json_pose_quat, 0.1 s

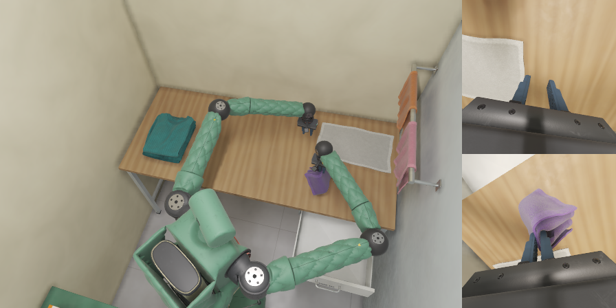R 798 -62 1001, 3 -8 -100, -34 94 -9, 8. L 963 172 972, 4 -8 -100, -37 92 -9, 35. Base. Camera -103 -501 2698, 31 44 -84, 72 -69 -10
{"right": {"position": [0.798, -0.062, 1.001], "rotation": [0.010, -0.172, 0.984, -0.043], "gripper": 0.008}, "left": {"position": [0.963, 0.172, 0.972], "rotation": [0.012, -0.190, 0.981, -0.044], "gripper": 0.035}, "base": [0.000, 0.000, 0.000]}

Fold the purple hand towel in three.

{"right": {"position": [0.798, -0.062, 1.002], "rotation": [0.010, -0.174, 0.984, -0.043], "gripper": 0.004}, "left": {"position": [0.963, 0.172, 0.971]}}
